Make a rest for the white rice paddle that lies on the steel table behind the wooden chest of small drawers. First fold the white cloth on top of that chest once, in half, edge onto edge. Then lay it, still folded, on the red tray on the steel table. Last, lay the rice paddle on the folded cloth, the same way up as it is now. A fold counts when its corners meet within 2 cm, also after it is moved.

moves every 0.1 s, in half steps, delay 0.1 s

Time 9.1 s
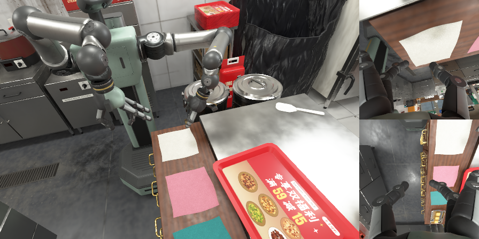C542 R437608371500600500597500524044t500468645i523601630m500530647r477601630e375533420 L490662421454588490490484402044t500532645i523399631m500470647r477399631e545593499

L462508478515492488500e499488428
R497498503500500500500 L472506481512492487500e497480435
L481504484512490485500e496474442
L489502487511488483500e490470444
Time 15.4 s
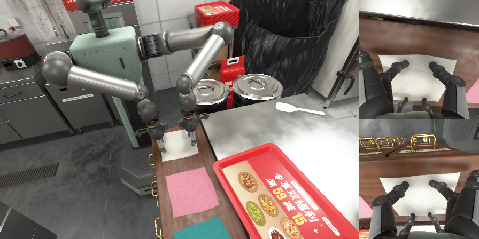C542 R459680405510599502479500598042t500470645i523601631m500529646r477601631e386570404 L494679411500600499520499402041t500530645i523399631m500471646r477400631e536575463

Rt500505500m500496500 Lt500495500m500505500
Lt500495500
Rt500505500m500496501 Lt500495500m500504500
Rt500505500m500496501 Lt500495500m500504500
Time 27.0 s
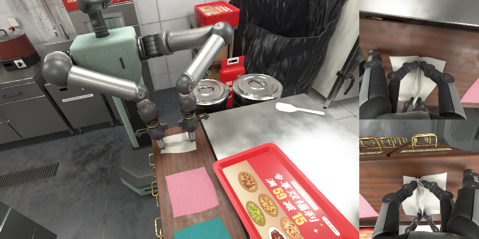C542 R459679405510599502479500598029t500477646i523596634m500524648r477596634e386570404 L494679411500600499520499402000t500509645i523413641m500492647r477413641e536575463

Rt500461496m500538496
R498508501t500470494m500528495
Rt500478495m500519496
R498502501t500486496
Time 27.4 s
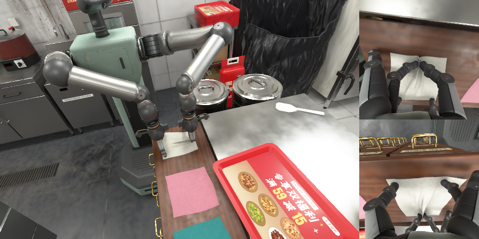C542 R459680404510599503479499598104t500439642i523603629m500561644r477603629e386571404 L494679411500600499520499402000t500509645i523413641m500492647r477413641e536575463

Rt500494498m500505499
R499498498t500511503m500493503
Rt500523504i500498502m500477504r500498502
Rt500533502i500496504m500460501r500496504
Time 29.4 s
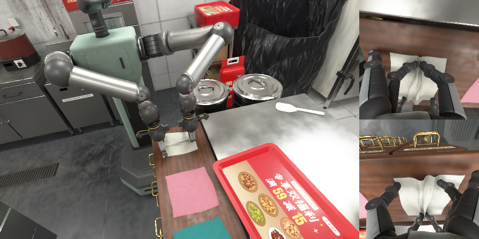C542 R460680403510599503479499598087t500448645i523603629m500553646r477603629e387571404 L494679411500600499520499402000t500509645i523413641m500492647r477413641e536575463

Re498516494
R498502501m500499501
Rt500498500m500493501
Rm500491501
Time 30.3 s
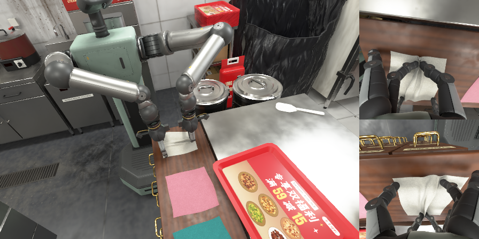C542 R460680403510599503479499598088t500447645i523603629m500552646r477603629e387572404 L494679411500600499520499402000t500509645i523413641m500492647r477413641e536575463

R499502498m500493501
R497494499
R498488501
R499482503t500501500m500499500
R498482501m500503499
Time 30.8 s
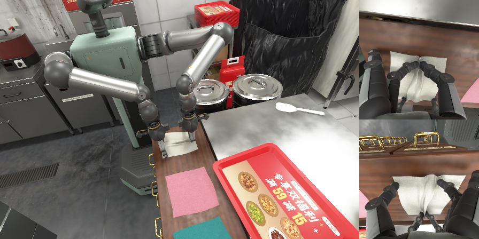C542 R461678403510599503479499598083t500446645i523603629m500547647r477603629e386571404 L494679411500600499520499402000t500509645i523413641m500492647r477413641e536575463

R498490501m500504499
hold
Rm500502500
hold
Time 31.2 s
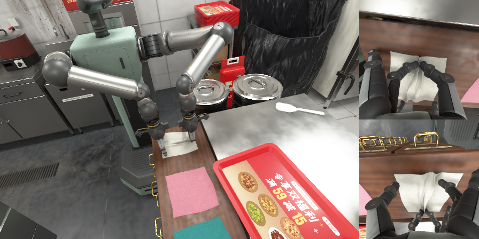C542 R460677403510599503479499598086t500447645i523603629m500550646r477603629e386570404 L494679411500600499520499402000t500509645i523413641m500492647r477413641e536575463

R499498503t500504499m500497500
R498496505t500507500m500493500
R498494507t500510500m500490500
R498494507500502500500t500510500m500488500
R498494507500504500500m500488500
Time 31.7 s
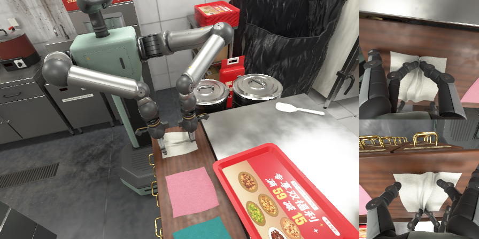C542 R461676404510599503479499598071t500454645i523603629m500543646r477603629e386570404 L494679411500600499520499402000t500509645i523413641m500492647r477413641e536575463

R496494508t500506500m500488500
R496494508500502500500t500506500m500488500
R496496508500502500500t500508500m500489500
R498496505t500510500m500495500
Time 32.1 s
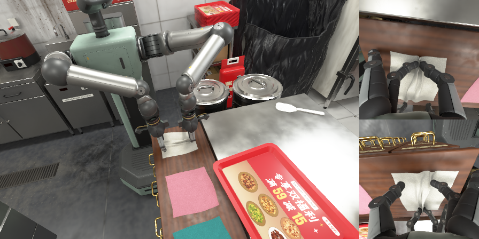C542 R460675405510599503481499598050t500461645i523603629m500529647r477603629e385569404 L494679411500600499520499402000t500509645i523413641m500492647r477413641e536575463

R498496505499502498500t500511500m500496500
R498498507499504498500t500502499m500496499
R497498510t500510497i500497503m500482494r500497503
R497498510500502500500t500503500i500500499m500499500r500500499
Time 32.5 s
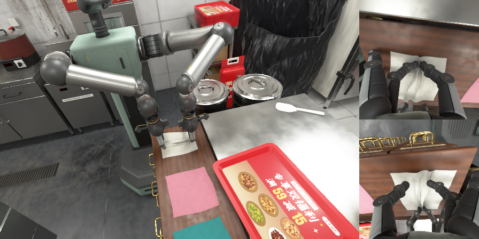C542 R460675406511599502483500599035t500470645i523603629m500522646r477603629e385569404 L494679411500600499520499402000t500509645i523413641m500492647r477413641e536575463

R498500507t500504501
R498500507500502500500t500502500i500501499m500502501r500501499
R496500508t500502500i500504496m500504501r500504496
R496502508498502501500i500504496r500504496
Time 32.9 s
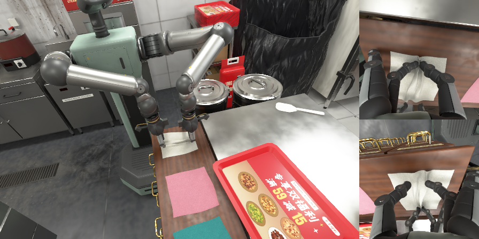C542 R460675408511599502484500599028t500474645i523600632m500520646r477600632e385569404 L494679411500600499520499402000t500509645i523413641m500492647r477413641e536575463

R498502507
R499502509500502500500i500502498r500502498
R496502508500504500500
R496502506
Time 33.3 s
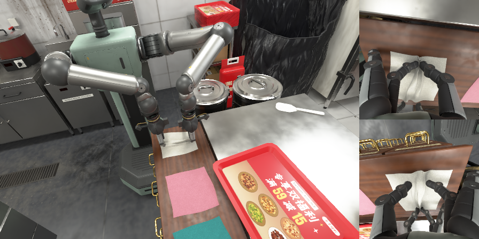C542 R460675409510599501486500599030t500475644i523600632m500523646r477600632e385570404 L494679411500600499520499402000t500509645i523413641m500492647r477413641e536575463

hold
hold
R499500498m500499500
R500502496t500503500m500497500
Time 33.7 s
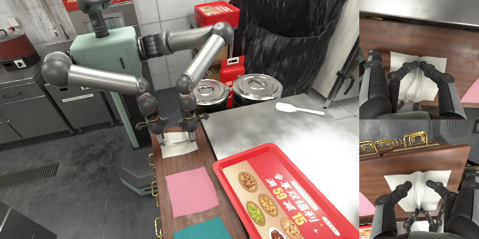C542 R460676409510599501487500599030t500475644i523599632m500523646r477599632e385570404 L494679411500600499520499402000t500509645i523413641m500492647r477413641e536575463

R499506498t500506499i500502498m500490497r500502498
R498508501t500500501i500503497m500499500r500503497
R498510501t500501500m500499500
R498510501t500510497i500502498m500487496r500502498
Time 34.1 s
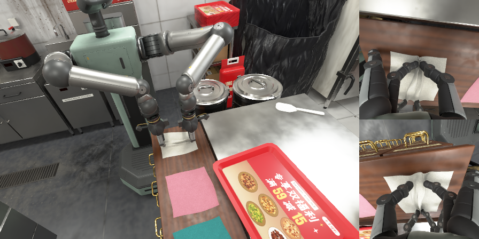C542 R460678409510599501487500599023t500478645i523599633m500518646r477599633e386571404 L494679411500600499520499402000t500509645i523413641m500492647r477413641e536575463

R498512501t500501500i500504496m500502501r500504496
R498514501i500504496r500504496
Ri500504496r500504496
hold
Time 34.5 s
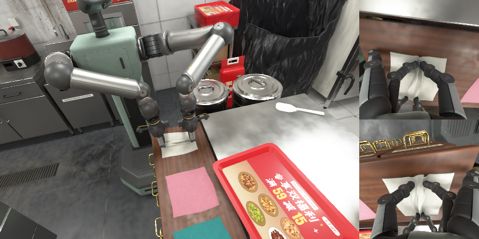C542 R460680409510599501487501599018t500481644i523598633m500517645r477598633e386573403 L494679411500600499520499402000t500509645i523413641m500492647r477413641e536575463

Rt500496501i500506494m500504501r500506494
Rt500496502m500505502
Rt500496502
R498504501t500495502i500504496m500506502r500504496
R498506501
Rm500506502
Rt500495502m500506502
Rm500507502
Rt500494502i500504496r500504496
Rt500499501m500502501
Rt500504501m500497501
Rt500504500
Rt500505500m500496500
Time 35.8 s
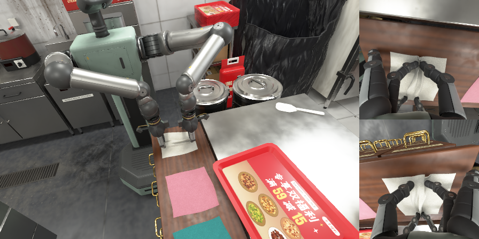C542 R460679409510599501487501599019t500481645i523598633m500518647r477598633e386573403 L494679411500600499520499402000t500509645i523413641m500492647r477413641e536575463

Rt500506500m500495500
Rm500495500
Rt500505500m500495500
Rt500506500m500495500
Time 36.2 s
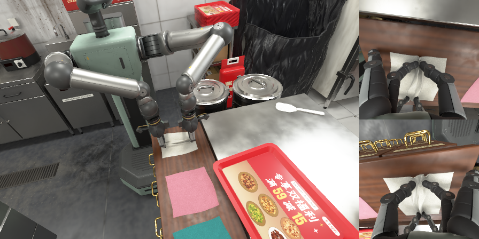C542 R460679408511599500487501599011t500484645i523598633m500513647r477598633e386572403 L494679411500600499520499402000t500509645i523413641m500492647r477413641e536575463

Rm500495500
Rt500506499m500495500
Rt500507499m500495500
Rm500495500
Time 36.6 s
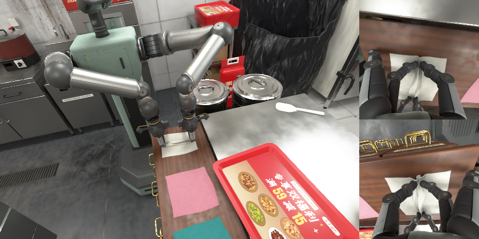C542 R460679408511599500487502599002t500488645i523598633m500508647r477598633e386572403 L494679411500600499520499402000t500509645i523413641m500492647r477413641e536575463

Rt500506500m500495500
Rt500506500m500494500
Rt500506499m500494499
Rt500503499m500496499
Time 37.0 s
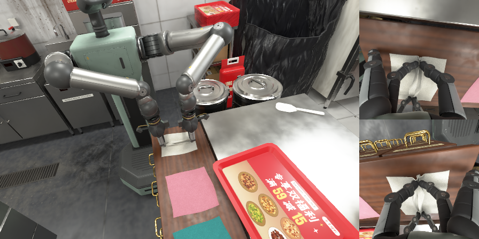C542 R460679409510599500487501599000t500490646i523598633m500506648r477598633e386572403 L494679411500600499520499402000t500509645i523413641m500492647r477413641e536575463

Rt500507497i500504497m500491496r500504497
Rt500511495i500501500m500486493r500501500
Rt500512495i500496503m500484492r500496503
Ri500492506r500492506
Ri500493505r500493505
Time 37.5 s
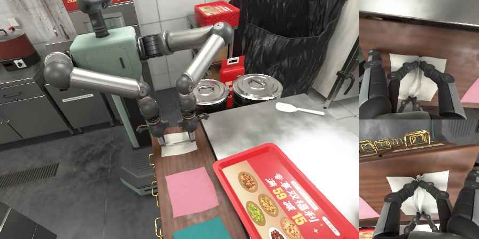C542 R460679408510599500487501599000t500490646i523596635m500506648r477596635e386572403 L494679411500600499520499402000t500509645i523413641m500492647r477413641e536575463

Ri500496502r500496502
hold
Rt500511495i500504497m500485493r500504497
R498508505t500502498i500508495m500496497r500508495
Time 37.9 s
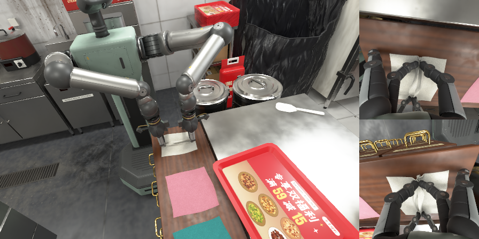C542 R460679408510599500487501599000t500490646i523586642m500506648r477586642e386572403 L494679411500600499520499402000t500509645i523413641m500492647r477413641e536575463

Rt500485500i500513491m500516500r500513491
Rt500478500i500512491m500530500r500512491
Rt500474500m500532500
Rt500471499m500530499 L497504503
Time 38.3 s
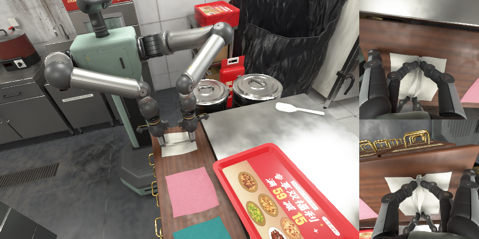C542 R460680409510599501487501599022t500480645i523595636m500519646r477595636e386573404 L494679411500600499520499402000t500509645i523413641m500492647r477413641e536575463

Rt500475498i500504497m500524498r500504497
Rt500480498m500519499
Rt500486499i500504497m500516500r500504497
Rt500497500i500504496m500506501r500504496
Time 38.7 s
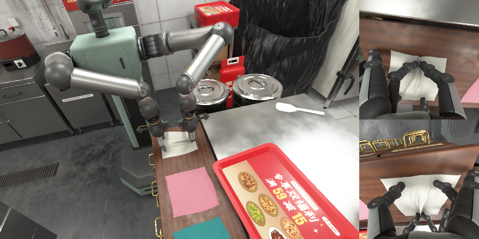C542 R460680409510599501487500599071t500454644i523599633m500543644r477599633e386573403 L494679411500600499520499402000t500509645i523413641m500492647r477413641e536575463

Rt500509501i500502498m500491501r500502498
Rt500514501i500499501m500483501r500499501
Rt500514500i500496503m500482500r500496503
Ri500494505m500486500r500494505
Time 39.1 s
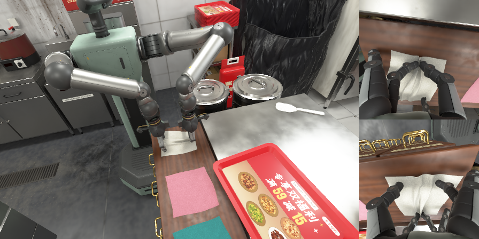C542 R460680409510599501487500599059t500460644i523598633m500537645r477598633e386573403 L494679411500600499520499402000t500509645i523413641m500492647r477413641e536575463

Rt500508500i500494505m500490500r500494505
Rt500506500i500494504m500495500r500494504 L500502504
Ri500498501r500498501 L500500504
Rt500504500i500502498m500500501r500502498 L497498503
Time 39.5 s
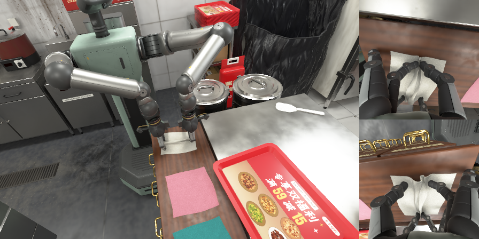C542 R460680409510599501487501599041t500467644i523589640m500526645r477589640e386573403 L494679411500600499520499402000t500509645i523413641m500492647r477413641e536575463

Ri500507495r500507495 L497498503502502499500
R496502501i500509494m500501501r500509494 L497496503
Ri500509493r500509493 L496494501500502500500
Rt500501501i500507494r500507494 L494492502
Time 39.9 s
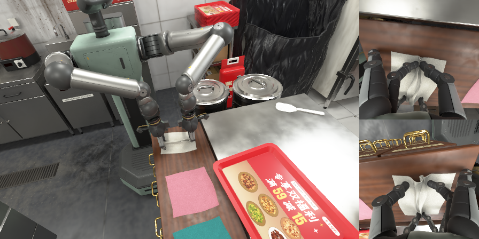C542 R460680409510599501487501599038t500470644i523593638m500526645r477593638e386573403 L494679412500600500519500402000t500510645i523413641m500492647r477413641e536575463

Ri500505496r500505496 L494490502500502500500
Ri500502498r500502498 L494490502500504500500
Ri500501499m500501501r500501499 L496490501
L496490501499502498500
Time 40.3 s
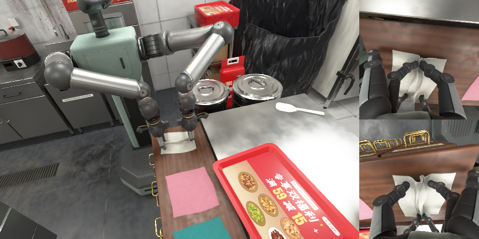C542 R460680409510599501487501599038t500470645i523598633m500526645r477598633e386573403 L493677412500600500517500401000t500510645i523413641m500492647r477413641e536574463

Ri500502499r500502499 L494490502500502500500
L494490502500504500500
Ri500501499r500501499 L496492501
R498504501i500501499r500501499 L494492502500502500500
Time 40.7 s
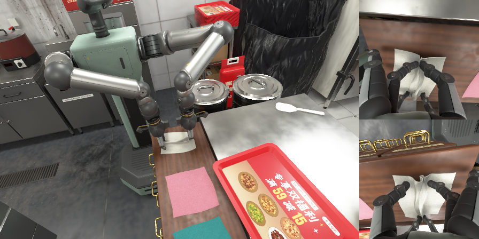C542 R460680409510599501487501599038t500470645i523600632m500526646r477600632e386573403 L493676412500600500515500401000t500510645i523413641m500492647r477413641e536573463

L494492502500502500500
Ri500501499r500501499 L496492501500502500500
L496494501500502500500
hold
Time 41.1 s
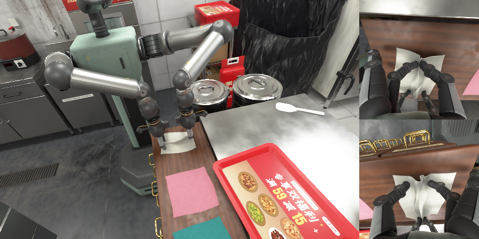C542 R460680409510599501487501599038t500471645i523600631m500526646r477600631e386573403 L492674412500600500514500401000t500510645i523413641m500492647r477413641e536573464

hold
L498498501
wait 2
R496506501502500499500 L503508501
L505518502
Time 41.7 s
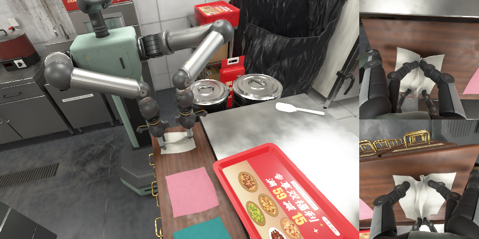C542 R460680409511599501487500599038t500471645i523600631m500526646r477600631e386573403 L492675412500600500513500401000t500510645i523413641m500492647r477413641e536573463

L505522502
L504520500
L502516499
L501512502
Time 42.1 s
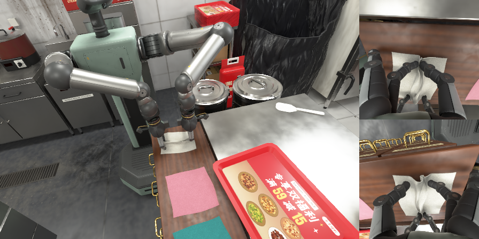C542 R460680408511599501487500599038t500471645i523600631m500526646r477600631e386573403 L494679412500600500513500401000t500509645i523413641m500492647r477413641e536576463

L499506503
R498506501
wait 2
Rt500498501m500503501 Lt500495497i500496497m500510495r500496497
R497506499t500489501i500501499m500512501r500501499 Lt500509500m500494499
R499506496t500478501i500502498m500523501r500502498 Lt500524501i500489492m500476501r500489492
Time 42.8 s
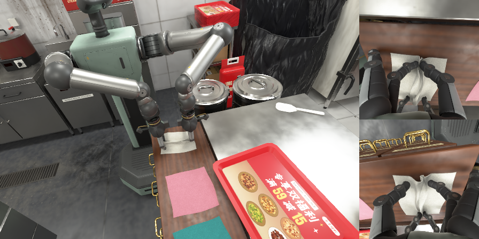C542 R460680408511599501487500599038t500471645i523600631m500527646r477600631e386573403 L494679412500600500513500401000t500510644i523413641m500492646r477413641e536576463

R499506496t500475500m500525501 Lt500530501m500470501
R497508499t500476499m500524500 L498504501t500531501m500469501
R497508499t500482498m500521499 Lt500526499m500474499
R497506499t500493499m500519499 Lt500520498i500496496m500480499r500496496
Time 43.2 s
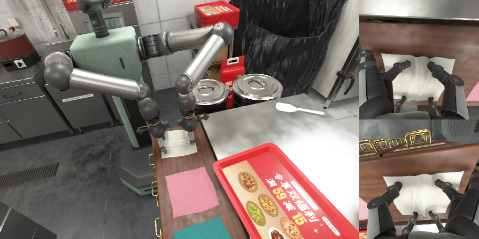C542 R460680407511599502487499599081t500447645i523602629m500546646r477602629e386573403 L494680412500600499513499401048t500534645i523403634m500468646r477403634e536576463

R498506501t500499500m500515499 Lt500517498i500496496m500483499r500496496
R498504501t500503500 Lt500511499m500487500
R498504501 Lt500494501m500508501
R497504499m500505499 Lt500476500i500498498m500531497r500498498
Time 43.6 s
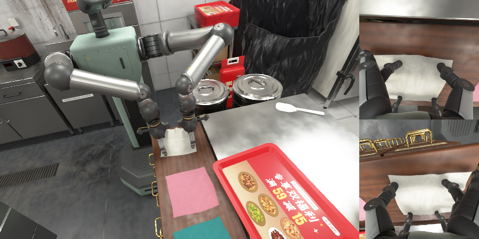C542 R461680406511599502487499599095t500445645i523602629m500558646r477602629e386573403 L494680412500600500513500401079t500551643i523403634m500454644r477403634e536576463

R497504499t500504501i500500501m500494501r500500501 Lt500464495i500501500m500547488r500501500
R499504498t500511501i500497503m500480502r500497503 Lt500464492i500503502m500546483r500503502
R499504498t500519500i500494505m500467500r500494505 Lt500473493i500504503m500527490r500504503
R497506497t500522499i500494505m500463498r500494505 Lt500486498i500503502m500506502r500503502
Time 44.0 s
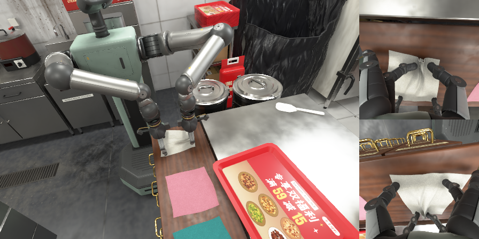C542 R461680406511599502487500599085t500450645i523601631m500553647r477601631e386573403 L494680412500600500513500401000t500518640i523409638m500500634r477409638e536576463

R497506497t500516499i500494505m500475498r500494505 Lt500494501i500502501m500496507r500502501
R497506497t500511498i500494505m500490498r500494505 Lt500497501m500493507
Rt500508499i500493505m500500499r500493505 L499500503t500499502m500495505
Rt500511499i500493505m500498500r500493505 Li500496497m500496503r500496497
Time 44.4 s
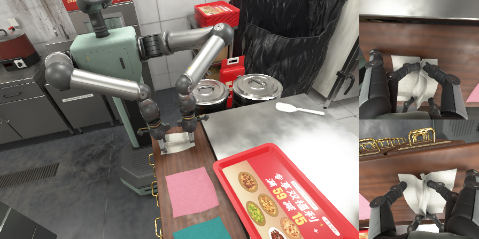C542 R461680405511599501487500599041t500466644i523594637m500524645r477594637e387573403 L494680412500600500513500401003t500514642i523416643m500494642r477416643e536576463

R497504503503500501500t500508500m500500501 Lt500501502i500493495m500497502r500493495
Rm500501501 Li500491494m500498502r500491494
Ri500501499r500501499 Li500489493m500497502r500489493
Ri500504497m500502501r500504497 Lt500502501i500489493r500489493
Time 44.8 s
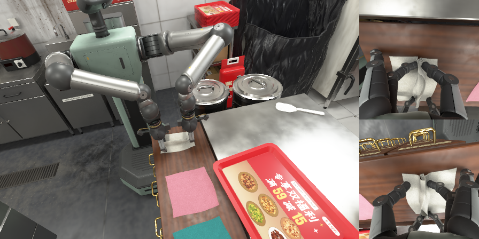C542 R461680405511599501487500599034t500473644i523588640m500524645r477588640e387573403 L494680412500600499513499401006t500514643i523413641m500491645r477413641e536576463

Rt500502501i500505496r500505496 Li500491493r500491493
Rt500501501m500503501 Li500494495m500497501r500494495
Ri500504497r500504497
Ri500504497m500502501r500504497 Lt500503502i500495496r500495496
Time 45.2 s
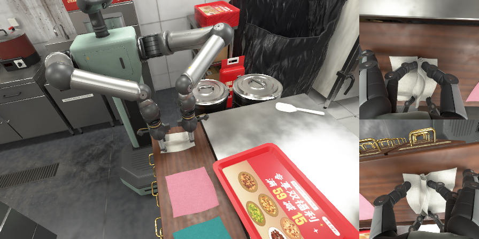C542 R461680405511599501487500599034t500473644i523593637m500525645r477593637e387573403 L494680412500600499513499401006t500514643i523405636m500490645r477405636e536576463

Ri500504497r500504497
Ri500504497m500502501r500504497 Li500495496r500495496
R497498503 L499496503
R497492503i500503498r500503498 L499490503
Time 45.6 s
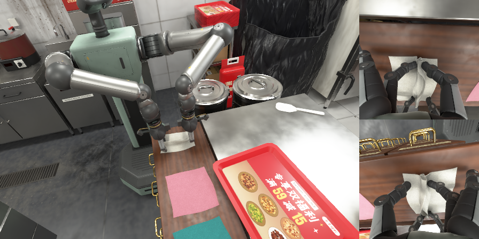C542 R461680405510599501487500599035t500473644i523597633m500526646r477597633e387573403 L494680412500600500513500401007t500514643i523400632m500489645r477400632e536576463

R497488503t500501500 L498488501i500499499m500498501r500499499
R497484503t500501500 L498486501m500499501
Rt500495500i500503497m500502500r500503497 L496490501
Rt500491500m500506500 Lt500503500i500497497m500495500r500497497
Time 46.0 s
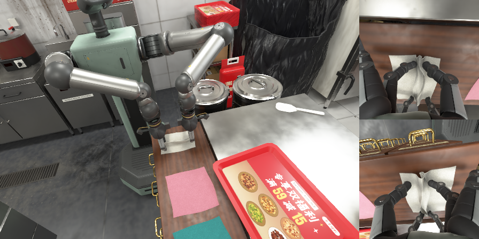C542 R461677405510599502487499599036t500474645i523600632m500527646r477600632e386572403 L494678412500600500513500401012t500516645i523401632m500487646r477401632e536575464

R498498501t500488500m500509500 Lt500507500m500492500
Rt500488500i500504497m500511500r500504497 Lt500510500m500489500
Rt500488500m500512500 Lt500511500i500496496m500488500r500496496
Rt500499500i500502498m500501500r500502498 Lt500501500m500499500r500497497
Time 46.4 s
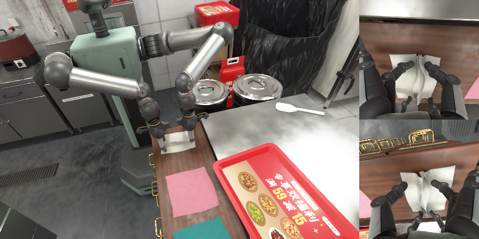C542 R461677405510599502487499599057t500462645i523601630m500537647r477601630e386572403 L494678412500600500513500401027t500523645i523400632m500478646r477401632e536575464

Rt500499500m500501500 Lt500501500m500499500
R498496501t500498500m500501500 Lt500503500m500497500
Rm500502500 Lt500508500m500492500r500497498
R498494501 Lt500511500m500490500
